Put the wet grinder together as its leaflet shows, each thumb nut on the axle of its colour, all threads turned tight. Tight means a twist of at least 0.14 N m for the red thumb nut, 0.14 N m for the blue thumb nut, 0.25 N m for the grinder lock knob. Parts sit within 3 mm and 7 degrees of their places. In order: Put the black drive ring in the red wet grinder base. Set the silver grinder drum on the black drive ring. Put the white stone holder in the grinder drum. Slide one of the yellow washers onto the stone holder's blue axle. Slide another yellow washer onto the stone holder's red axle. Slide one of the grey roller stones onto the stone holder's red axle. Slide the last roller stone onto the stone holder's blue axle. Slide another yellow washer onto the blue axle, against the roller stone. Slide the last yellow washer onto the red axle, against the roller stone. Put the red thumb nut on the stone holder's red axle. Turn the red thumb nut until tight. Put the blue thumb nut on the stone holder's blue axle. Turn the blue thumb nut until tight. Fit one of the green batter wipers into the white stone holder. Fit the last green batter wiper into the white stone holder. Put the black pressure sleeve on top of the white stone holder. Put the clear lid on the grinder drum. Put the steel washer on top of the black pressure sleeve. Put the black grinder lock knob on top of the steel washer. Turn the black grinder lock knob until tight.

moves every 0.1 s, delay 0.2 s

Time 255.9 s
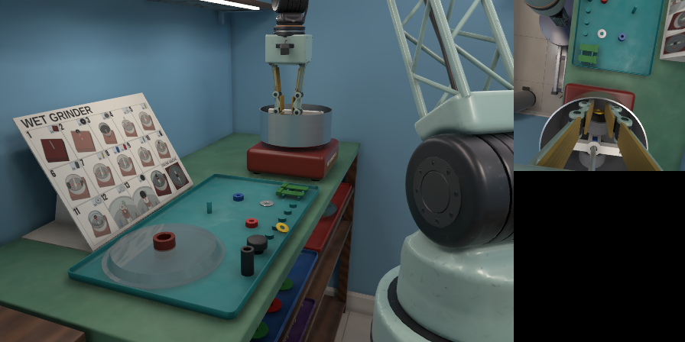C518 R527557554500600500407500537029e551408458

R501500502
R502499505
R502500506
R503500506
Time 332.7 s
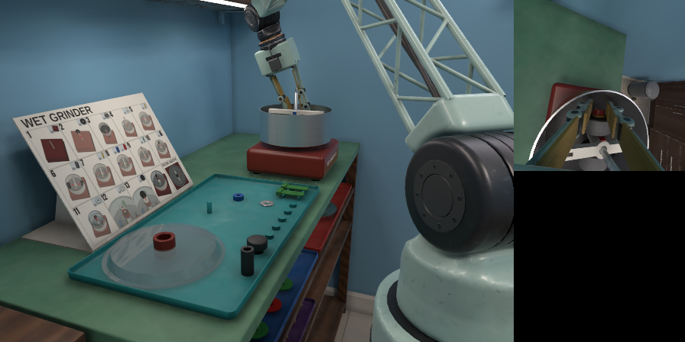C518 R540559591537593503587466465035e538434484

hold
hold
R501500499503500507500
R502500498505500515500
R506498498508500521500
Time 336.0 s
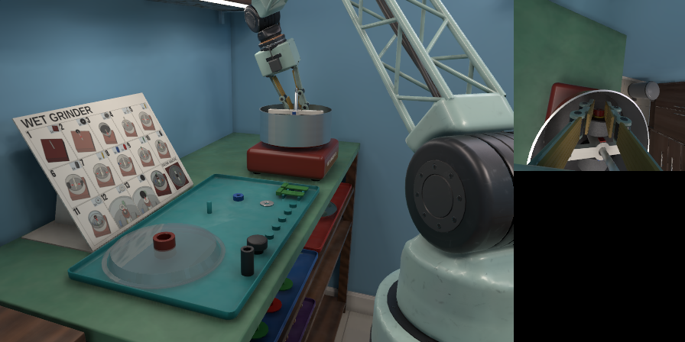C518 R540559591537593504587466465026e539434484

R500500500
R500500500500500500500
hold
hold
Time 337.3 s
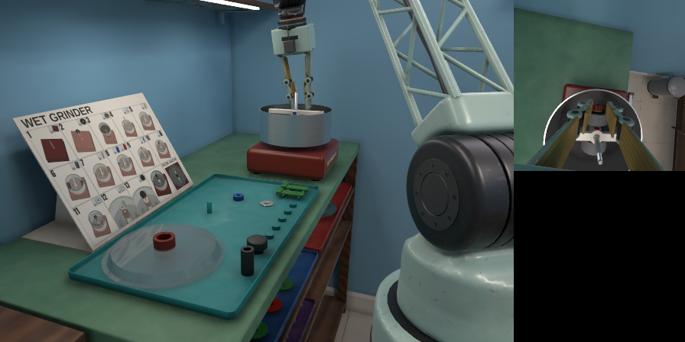C518 R541546590511599507591493460035e550424476

R496456491500519505504
R491470483500519504500
R487484473500519503500
R481498462500520503500
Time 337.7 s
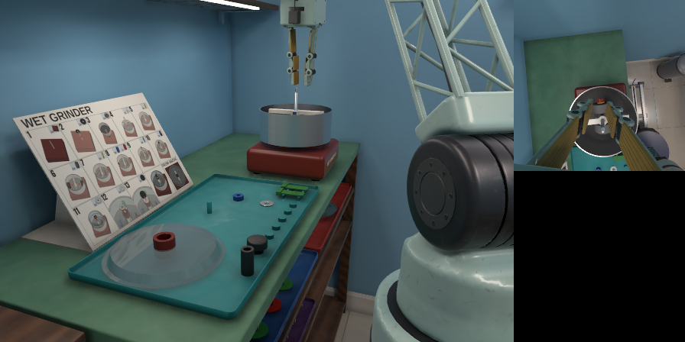C518 R540527588501600509579505439037e557416468

R477507456500520503500
R476512452499520504500
R476513452499521504500
R476513451499521504500
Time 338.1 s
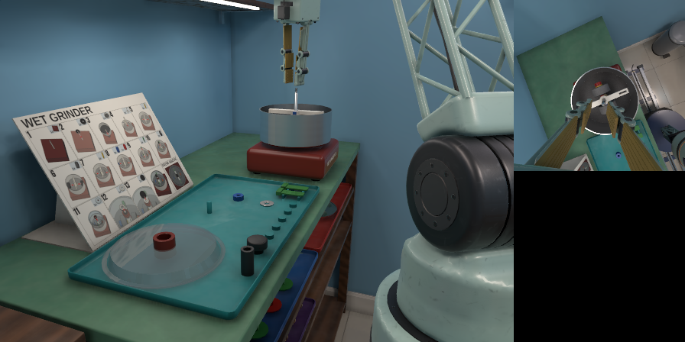C518 R531527572500599511558509419039e555407455

R475513451499520504500
R475513451498520504500
R475513452498520504500
R475513452498520504500
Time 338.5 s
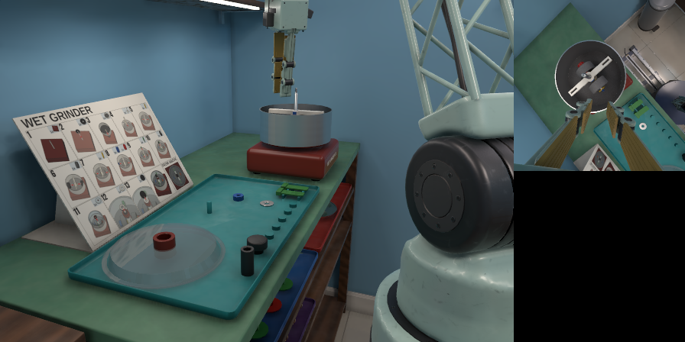C518 R521533552498599512531512406039e552399441

R476513451498520505500
R476514451497520505500
R476515452497520505500
R477517455497520505500
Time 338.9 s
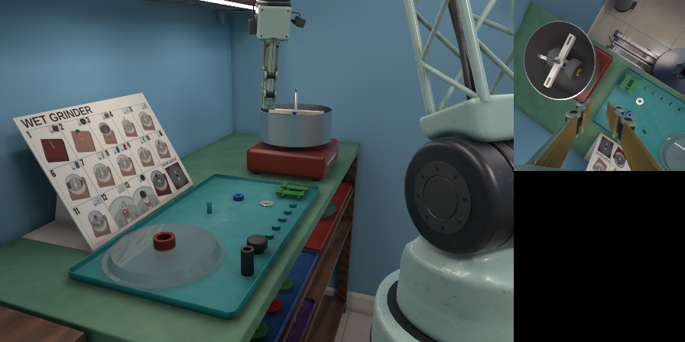C518 R510539533496599513501513401039e550394429

R479519458497520505500
R481523463497520505500
R482528468497520505500
R485532472497519505500
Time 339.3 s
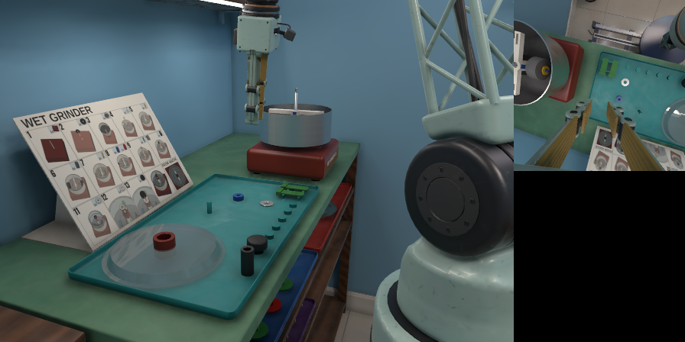C518 R501546515494599514471511405039e548391420

R488535476497519505500
R490539481498519505500
R493542486498519505500
R495546490498518505500
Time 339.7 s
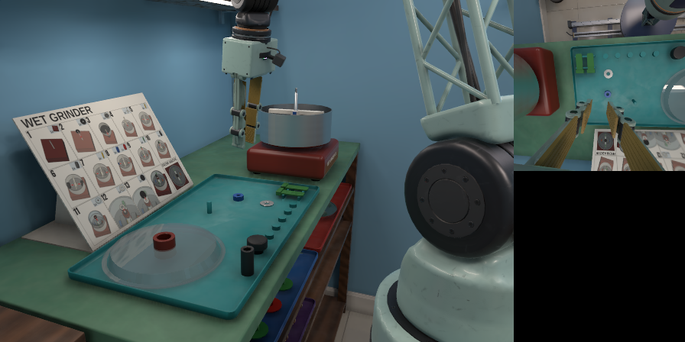C518 R495559504492599514445507417039e543392419

R497546494498517504500
R498538497498514503500
R500526499499509502500
R501513500500504502500
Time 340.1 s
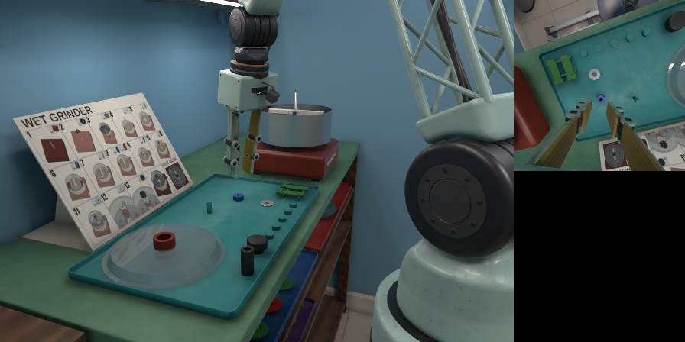C518 R493578500490599514425502434038e536397429

hold
hold
hold
hold
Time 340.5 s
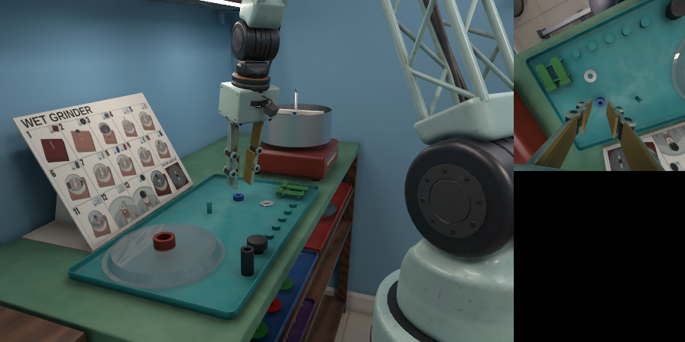C518 R493583500489598514421500439038e534400434

R499511500
R499521500
R498527500
R499521499500500500500
R499513499
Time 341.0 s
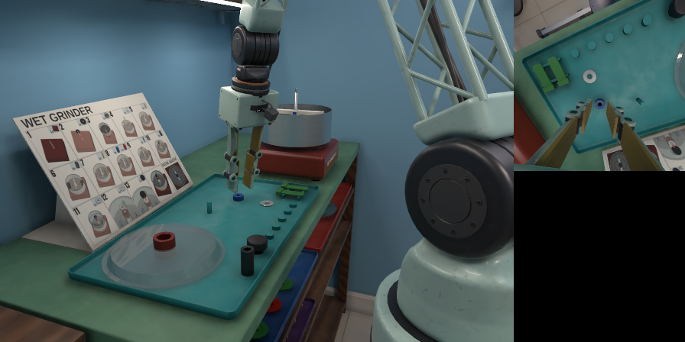C518 R492587500489598514421500438039e532402437

hold
R500499500500500500500
R500500501500500500488
hold
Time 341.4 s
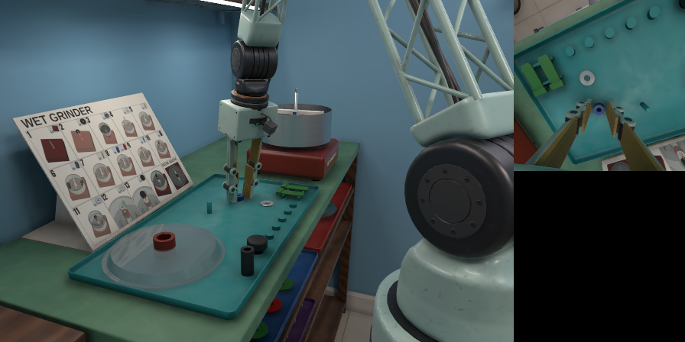C518 R492593499489598514421500438039e529405442

hold
hold
hold
R500500500500500500497
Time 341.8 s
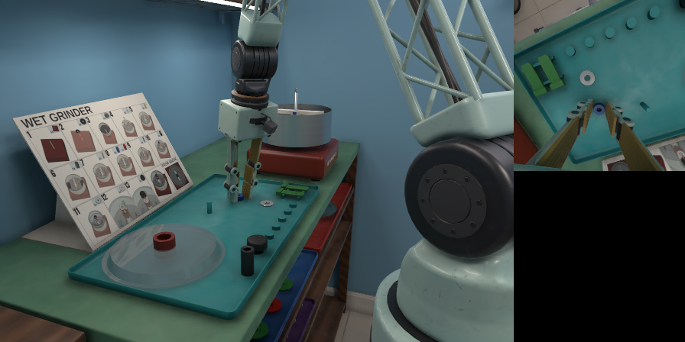C518 R492593500489598514421500438028e529405442

hold
hold
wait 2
R500487500499502500500
R501473502498505500500
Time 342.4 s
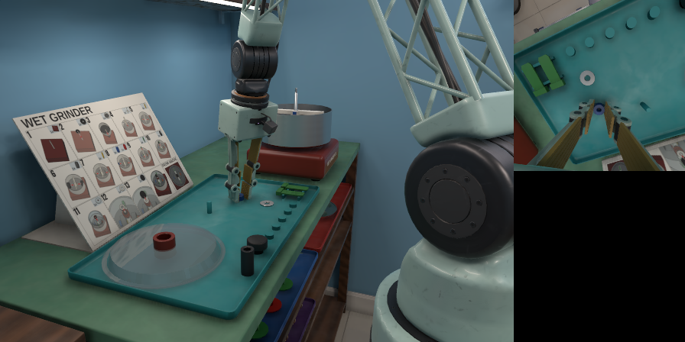C518 R492593500489598514421500438027e529405442

R503459506498508500500
R506455511497510500500
R510454518497511500500
R514457525497512500500
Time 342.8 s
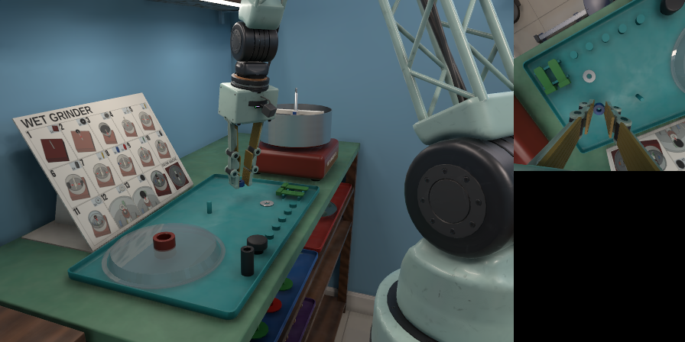C518 R493582501490599513417499445027e533400435

R518462534497513499500
R521465539497514499500
R523468543497514499500
R523469544497514499500
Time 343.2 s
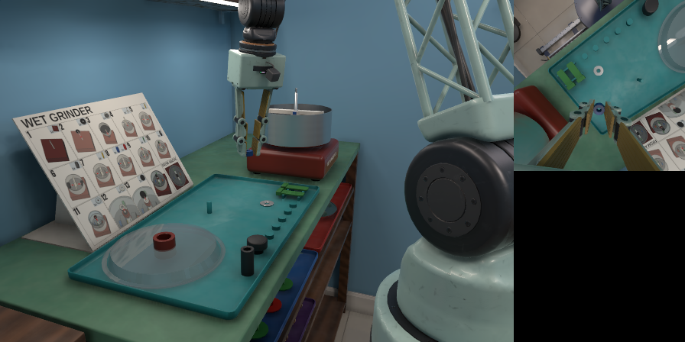C518 R499564512491599510408496460027e542396429

R524469545497515499500
R524470545498515499500
R524470545498515498500
R524469544499514498500
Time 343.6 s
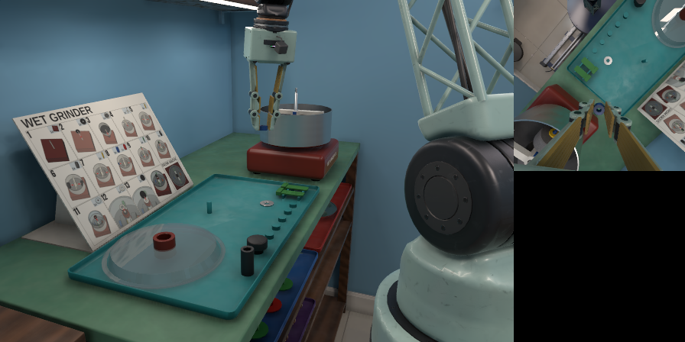C518 R509551530493600506402494480027e547397434

R524469545499514498500
R524469544499514498500
R523470545499515498500
R523470545498515498500
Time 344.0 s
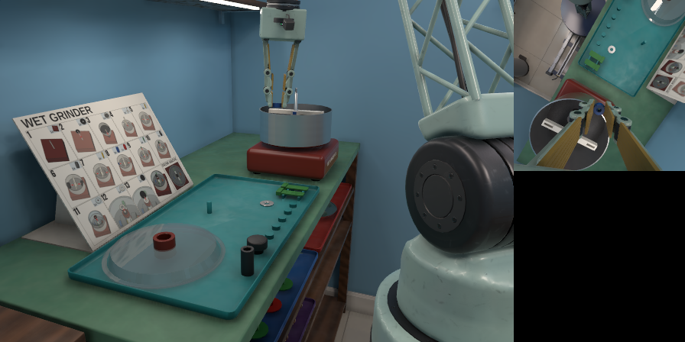C518 R520537547495600504400495500027e551399441

R524469545499515498500
R523471544499514498500
R520478537499512498500
R516488531499511498500
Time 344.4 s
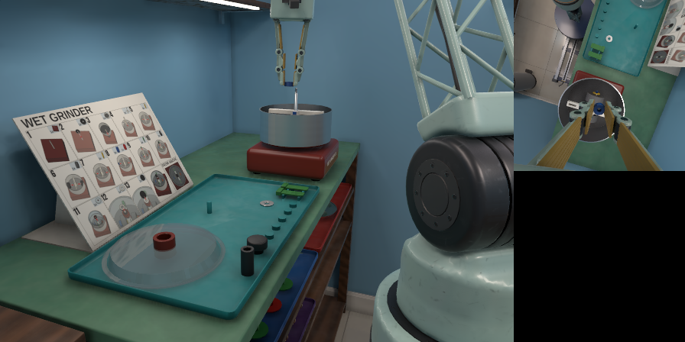C518 R529524565498600501402497521027e554405452

R510506519500509498500
R505521509501507499500
R501528502501504499500
R500525501
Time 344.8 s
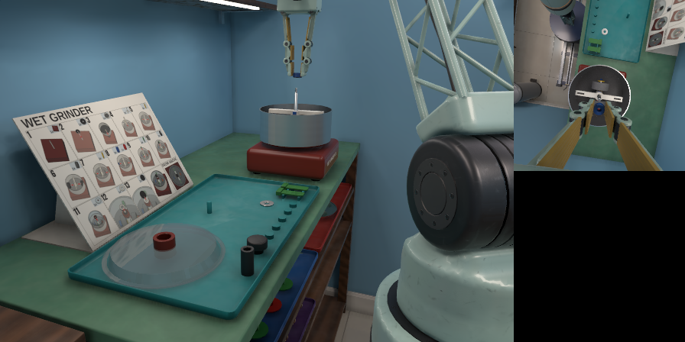C518 R536522576499600499406499535027e556411462

R500523501
R500525500
R499526498
R498523496
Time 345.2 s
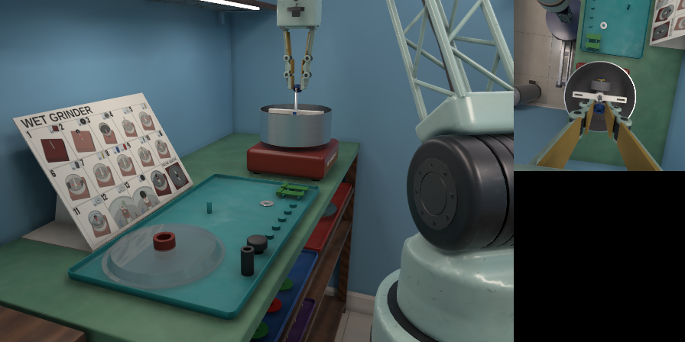C518 R536532576500600500407500537027e555413465

R498517495
R498516495
R499513497
R499511499
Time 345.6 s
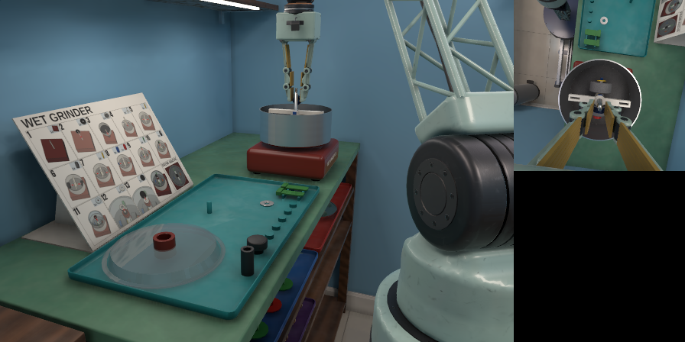C518 R535541575500600500407500537027e555414466

R499507500
R499502500499500500496
R500501500500500500508
hold
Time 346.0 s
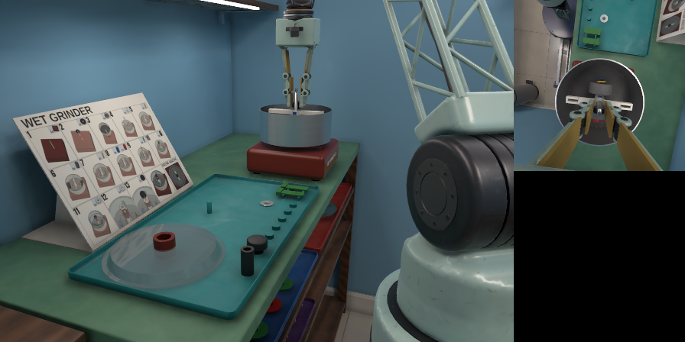C518 R535544575500600500407500537027e554415467

hold
hold
hold
R501491503499499500490
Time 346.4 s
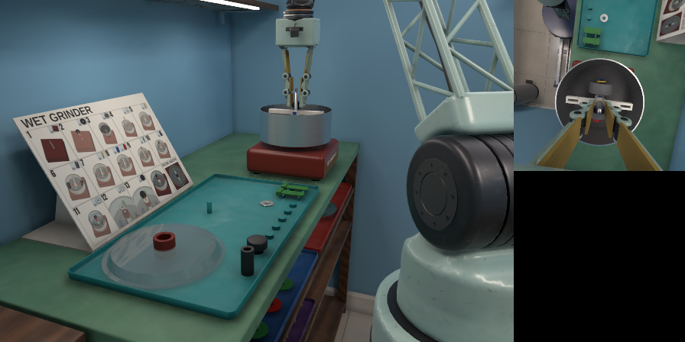C518 R535544575500600501407500537027e554415467

R503479506499498500500
R503462505
R500455501
R497462492500500500500
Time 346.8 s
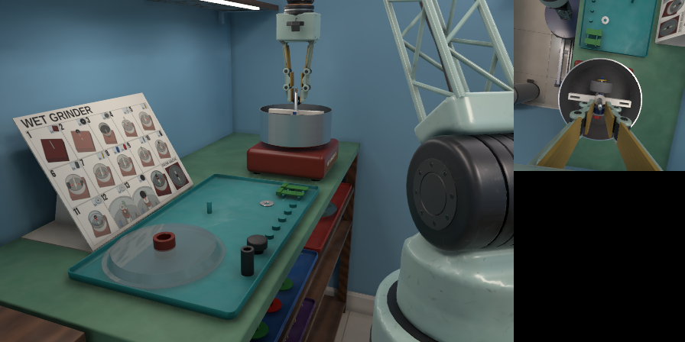C518 R536539576500600500407500536026e555415467

R494478484
R490495472
R486508462
R486525461
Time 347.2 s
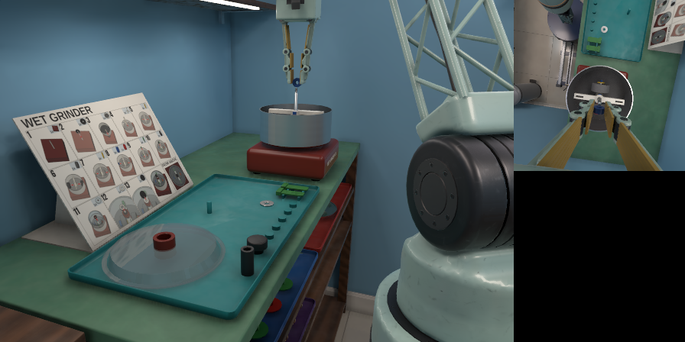C518 R534525572500600501407500536026e555411461

R488537466
R491546476
R494548483
R497545490
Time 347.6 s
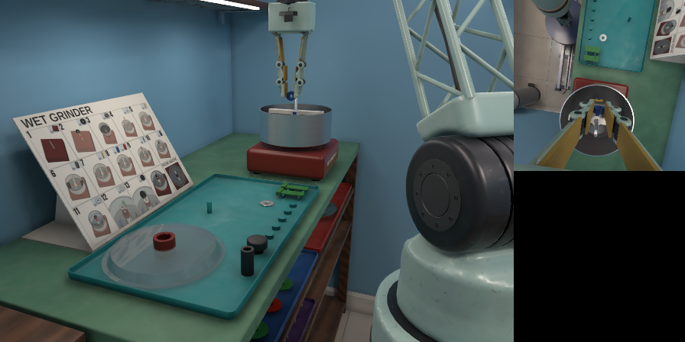C518 R529537558501600501407500536026e553405452

R499538495
R500529499
R500523500
R500513500
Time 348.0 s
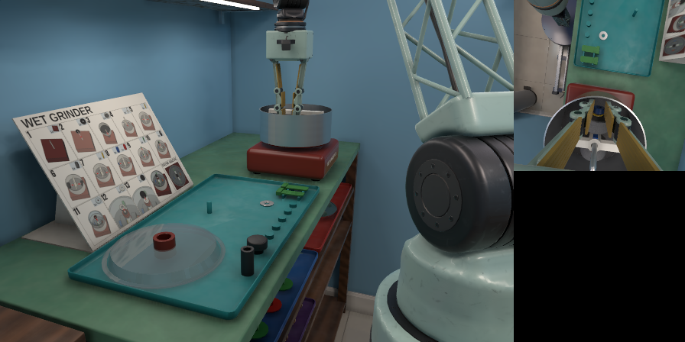C518 R527555554500600499407500536026e551408456

hold
hold
hold
hold
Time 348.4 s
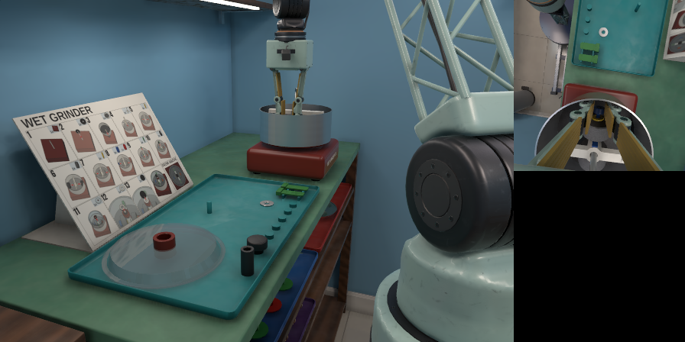C518 R527559554500600500407500536026e550410459

R500500502
R501500504
R502500506
R502500506
R502500505
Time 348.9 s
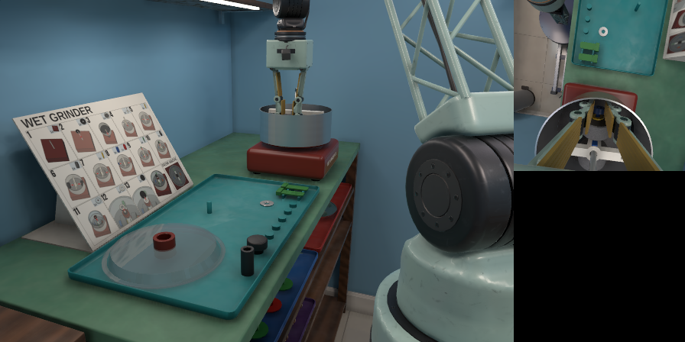C518 R528559555500600500407500536026e550410459

R502501504
R501501503
hold
hold
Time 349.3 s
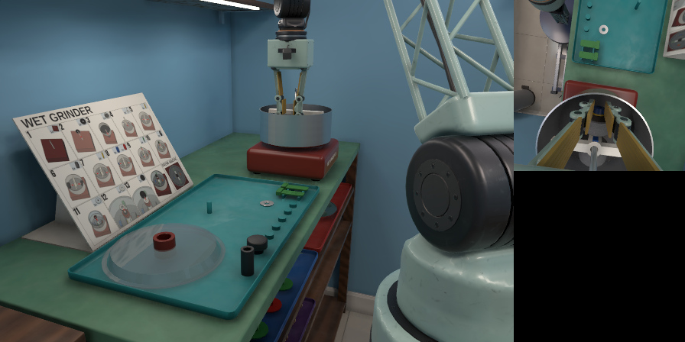C518 R528559557500600500407500536026e551411460

hold
R502501502502500505500
R503501501504500511500
R504502500506500518500
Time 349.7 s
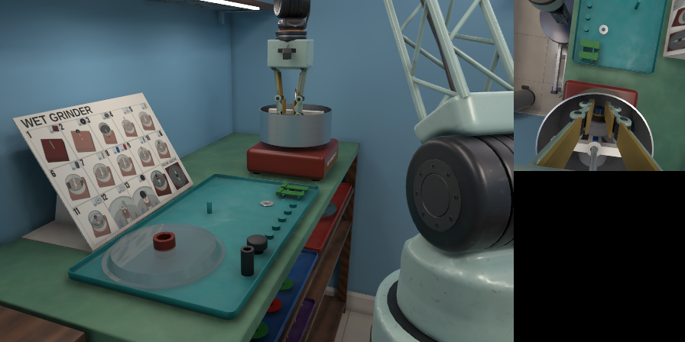C518 R528559557500600500407500536026e551411460

R504502500507500520500
R504501500506500516500
R504501501504500511500
hold
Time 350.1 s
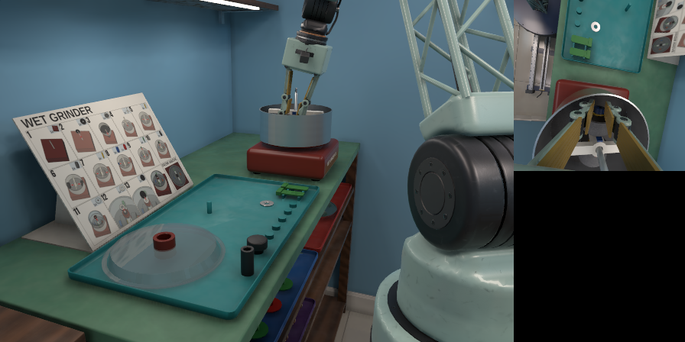C518 R529559556476597509410474534026e560407456

hold
R500501502500501499500
hold
hold
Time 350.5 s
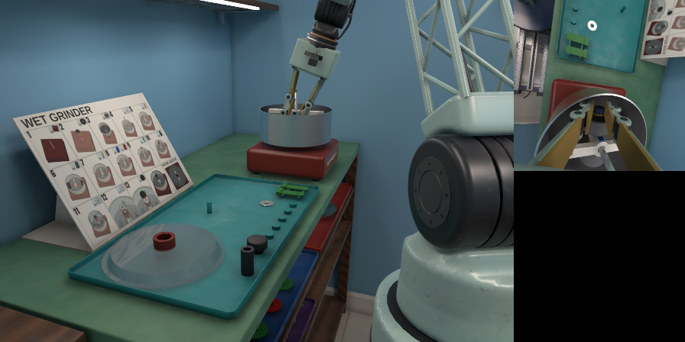C518 R530559556470595511411468533026e564406455

R501501501501500500510
R501501501501500500508
hold
R500500501
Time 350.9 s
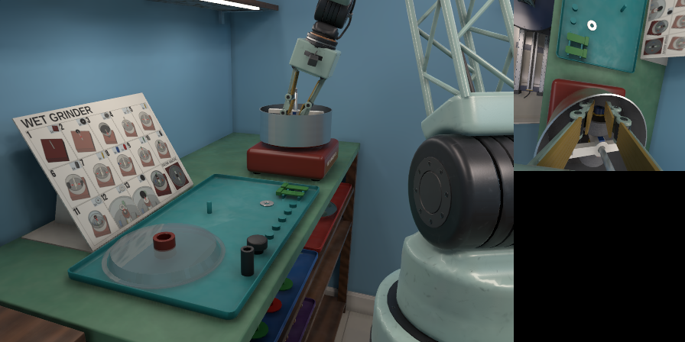C518 R530559556469594511412467533029e564406455

hold
hold
hold
R503492498
R504484497500500500466
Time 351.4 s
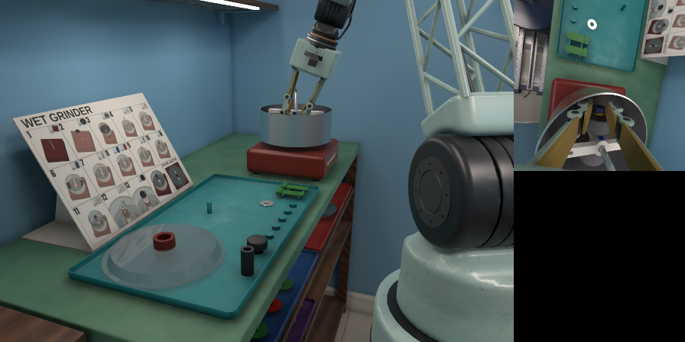C518 R530559557469594512412467533034e564406455

R500484498
R493492501
R493498502
R497499501
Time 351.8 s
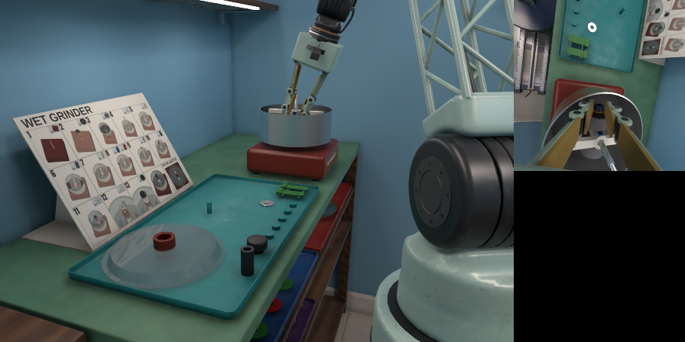C518 R531555556469594512412467533023e565404452

R499505501
R499509501
R504509499
R509507497
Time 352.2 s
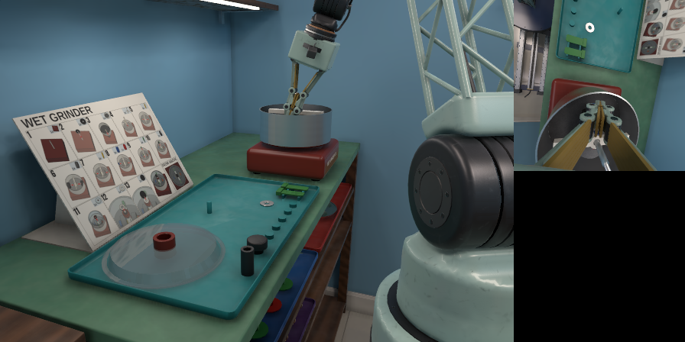C518 R529555556469594512412467533000e564404452

R512508497
R511507497
R508503497
R503497498
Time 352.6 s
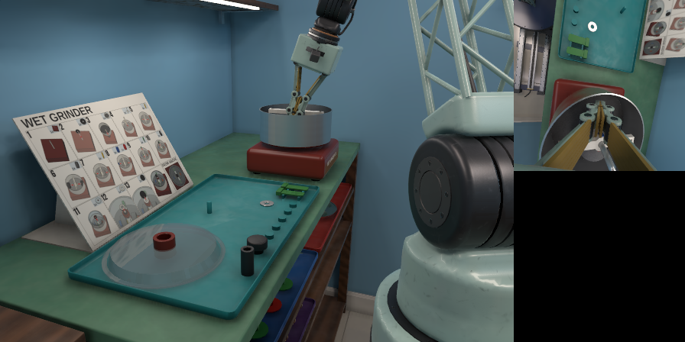C518 R532557555469594512412467533000e565404452

R492493502
R483492506
R485499505
R494505503
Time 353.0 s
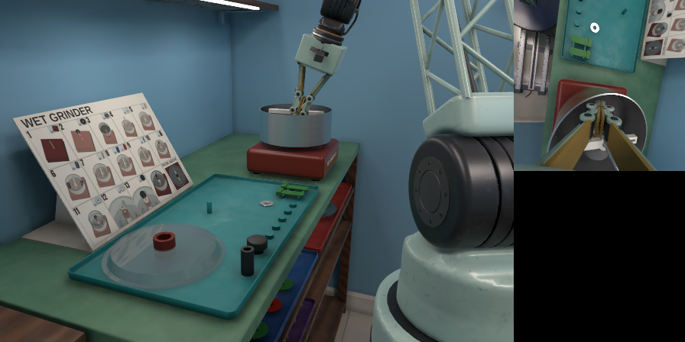C518 R533556555469594512412467533000e566404452

R504507499
R509507498
R512508497
R512507497
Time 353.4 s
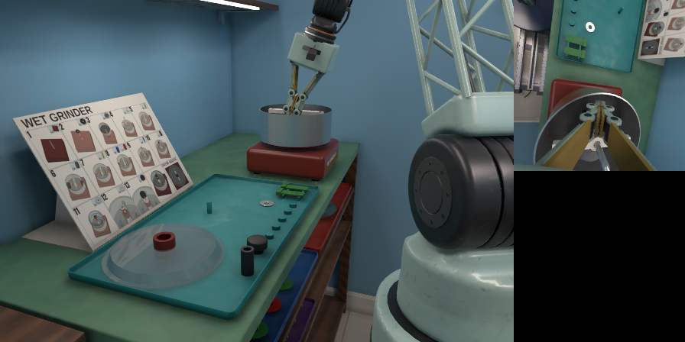C518 R529556556470595512412467533000e564405453

R509502498
R504497499
R492493503
R484492505
